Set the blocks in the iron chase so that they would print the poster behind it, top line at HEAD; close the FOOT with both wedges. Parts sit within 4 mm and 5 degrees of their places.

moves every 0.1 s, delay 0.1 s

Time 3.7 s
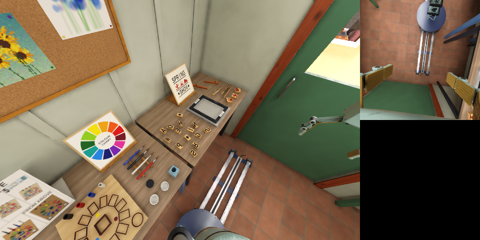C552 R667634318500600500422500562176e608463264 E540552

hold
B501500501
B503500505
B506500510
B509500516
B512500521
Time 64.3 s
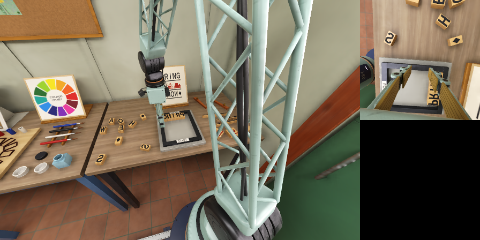C544 R465629381502600502483498598062e506454316 E471543

R456501466498502502500
R457500466498502502500
R457500466
R457500466498502503500
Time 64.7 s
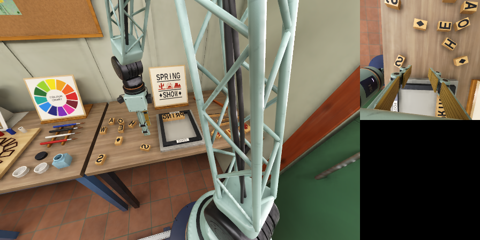C544 R444629364502600502486498599062e495454308 E471543

R456501466
R456501465497502502500
R456500466498502502500
R456500467498502503500
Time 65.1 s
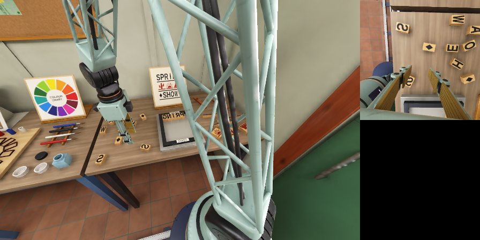C544 R428629350502600502489498599062e489455303 E471543

R456500466498502503500
R456501467498502502500
R459501468498502502500
R463501472498502502500
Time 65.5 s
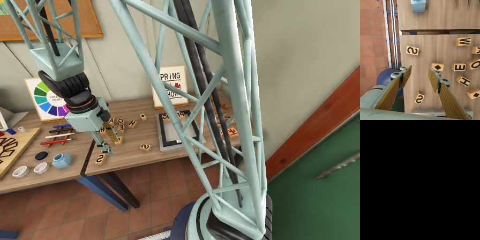C544 R409629335502600502492498600062e479457297 E471543

R471503477497502502500
R477506482498502502500
R486509490
R493511495498501502500
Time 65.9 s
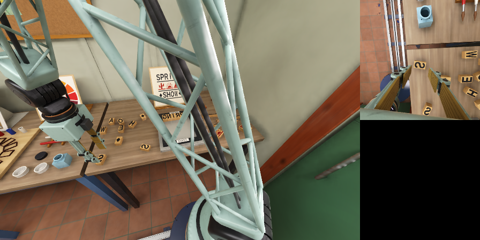C544 R397631326502600502495499600062e471459294 E471543

R498511500
R499508500
hold
hold
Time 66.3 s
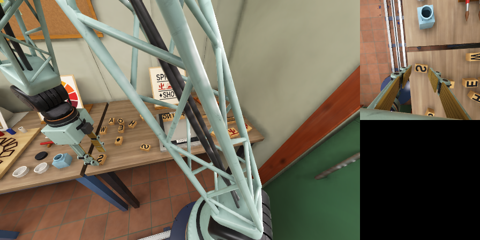C544 R396635325500600500496500600062e468461295 E471543

hold
R500504501
R500508502
R500511502
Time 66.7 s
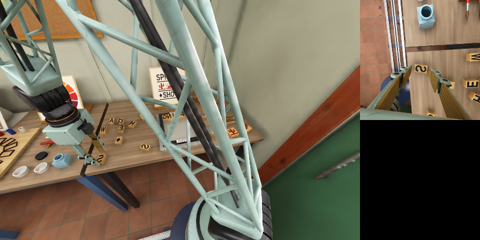C544 R396636326500600500496500600062e467462296 E471543

R500511501
R499507500
R500502500
hold
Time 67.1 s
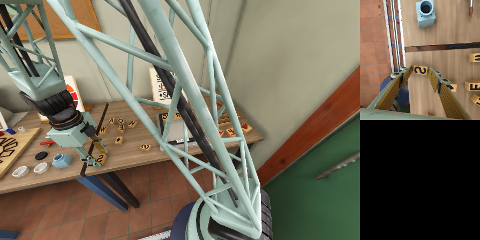C544 R396639326500600499496501600062e464463297 E471543

hold
R500500500500500500479
hold
hold
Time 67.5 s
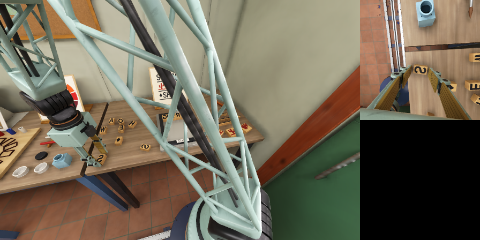C544 R396639326500600500496500600061e464463297 E471543

hold
hold
hold
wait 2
R500491500
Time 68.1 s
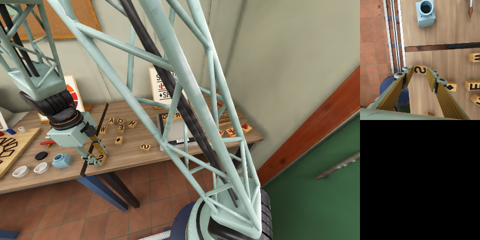C544 R396639326500600500496500600049e464463297 E471543

R501480501
R506468504
R513464509500499500500
R525468518500498500500
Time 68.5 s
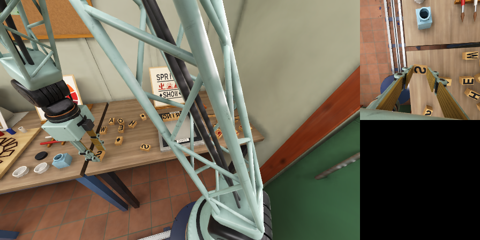C544 R398629327499600500496500600049e471460295 E471543

R536480527500498499500
R543492532500498498500
R545498533500498498500
R545500533501498498500
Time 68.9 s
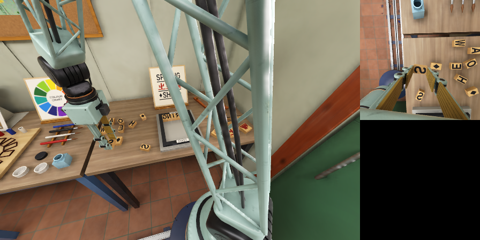C544 R414621339498600499493501600049e485454296 E471543

R545500533
R544500533502498498500
R545501533
R545501533502498497500
